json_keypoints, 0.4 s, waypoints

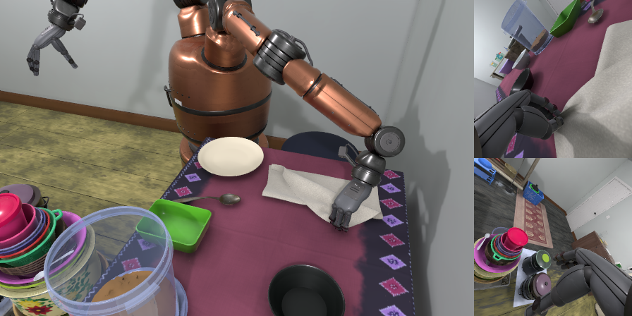R 538 108 273, 0 0 -100, 100 0 0, 81, tips 13 -10 103, 18 89 104, 3 90 105, -11 90 102. L 16 740 11, 0 0 -100, -94 -33 0, 0, tips 14 -36 102, 18 -49 105, 3 -47 104, -10 -46 102. Camera 465 1132 617, -34 -73 -60, -90 44 -2
{"right": {"points": [537.8, 108.1, 392.8, 487.4, 108.2, 272.9, 588.0, 108.2, 272.8], "thumb": [12.5, -10.3, 103.3], "index": [17.8, 89.0, 104.3], "middle": [3.3, 89.6, 105.3], "ring": [-10.6, 89.9, 102.2]}, "left": {"points": [15.9, 740.5, 131.3, 6.4, 736.9, 11.3, 25.3, 743.5, 11.3], "thumb": [14.3, -36.5, 102.0], "index": [18.1, -48.7, 104.5], "middle": [3.1, -47.5, 104.0], "ring": [-10.4, -46.1, 102.3]}}

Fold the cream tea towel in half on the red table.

{"right": {"points": [537.7, 108.7, 392.8, 487.4, 108.7, 272.8, 588.0, 108.6, 272.8]}, "left": {"points": [0.7, 733.3, 143.5, -10.0, 728.5, 23.6, 8.6, 736.0, 23.3], "thumb": [14.3, -48.1, 96.9], "index": [16.8, -39.5, 101.5], "middle": [3.9, -44.0, 103.1], "ring": [-10.4, -45.3, 102.3]}}
